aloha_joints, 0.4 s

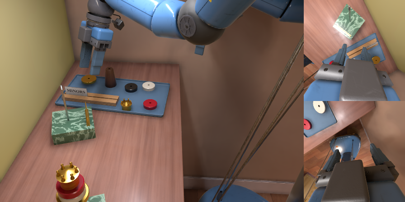R joints 3 -20 127 0 -102 -2, 324 -225 153, 8 0 -100, 0 -100 0, 94. L joints -23 27 70 -20 -96 85, 589 77 162, 15 30 -94, 90 -44 0, 47. Torso joints 830. Camera 152 677 561, 30 -75 -58, -93 -38 1
[-0.409, 0.474, 1.226, -0.346, -1.676, 1.486, 0.50, 0.045, -0.350, 2.211, 0.007, -1.776, -0.043, 1.00, 0.830]

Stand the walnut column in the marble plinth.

[-0.475, 0.432, 1.287, -0.297, -1.507, 0.961, 0.50, 0.044, -0.350, 2.210, 0.007, -1.776, -0.042, 1.00, 0.830]
